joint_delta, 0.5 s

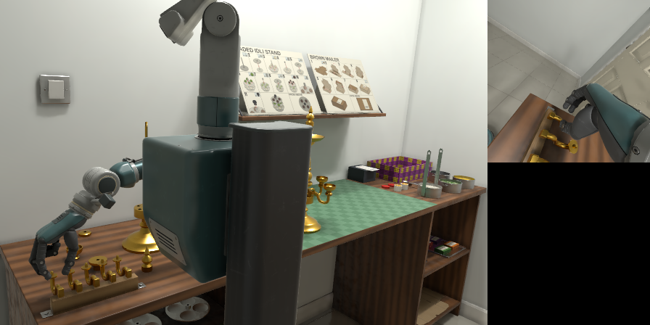R joints 86 14 -101 106 85 -39 5, 373 205 87, -10 6 -99, 4 100 6, 22, tips 15 28 124, 24 66 125, 6 65 125, -10 40 66, -22 39 59. Torso joints 678. Base. Camera -524 414 534, 75 -63 -21, -63 -77 5

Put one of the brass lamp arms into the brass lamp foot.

R491500500492513501465501t500500500i500500500m500499500r500500500l500500500 B500500500
